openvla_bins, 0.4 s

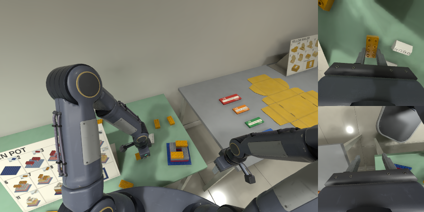R 292 289 634, 0 67 74, -93 26 -24, 66. L -83 257 737, 0 67 74, -37 -69 62, 30. Base. Camera 759, 0 -67 -74

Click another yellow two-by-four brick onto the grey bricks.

128 128 128 128 128 128 154 190 97 100 129 70 65 1 128 128 128
